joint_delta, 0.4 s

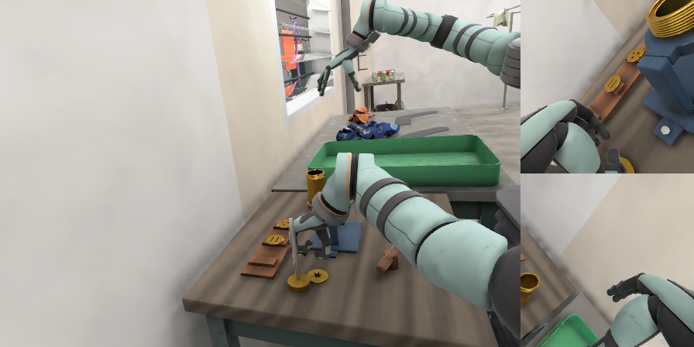R joints 108 90 -69 113 112 -91 78, 540 -278 294, 0 0 -100, 100 0 0, 81, tips 13 -10 103, 18 89 104, 3 90 105. L joints 60 51 -47 107 65 -86 75, 580 149 27, 0 0 -100, -98 21 0, 7, tips 14 -24 90, 15 -52 91, 6 -36 62. Torso joints 151. Camera 459 694 391, 32 -89 -31, -95 -29 -14

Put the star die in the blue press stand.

R499500500500500501500500 L500500500500499501499493t501495500i501508500m500500500
